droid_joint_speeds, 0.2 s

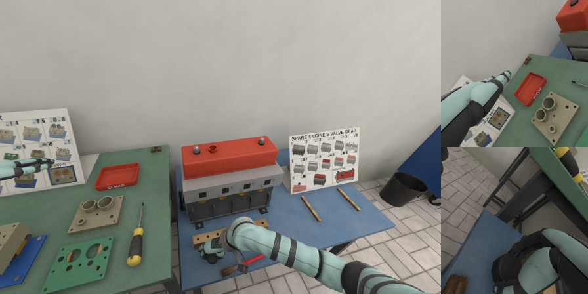R joints 20 32 -47 103 62 -63 -5, 350 -64 733, 0 0 -100, 35 94 0, 37, tips 13 13 105, 20 63 105, 5 64 105. L joints 44 99 -26 124 106 -74 55, 437 326 1106, -1 0 -100, -98 21 1, 25, tips 46 -87 63, 22 -120 81, 4 -129 86. Torso joints 277. Base. Head -14 33. Camera 126 -21 1417, 76 -21 -62, -25 -97 2

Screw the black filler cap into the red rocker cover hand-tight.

[0.26, 0.23, 0.09, 0.53, 0.35, -0.52, 0.51, 0.72, 0.000, 0.000, 0.000, 0.000, 0.000, 0.000, 0.000, 0.000, 0.000, 0.00, -0.01, 0.00, 0.00, 0.00, 0.00, 0.00, 0.70, 0.000, 0.000, 0.000, 0.000, 0.000, 0.000, 0.000, 0.000, 0.000, 0.000, 0.000, 0.000, 0.00, 0.00, 0.00]
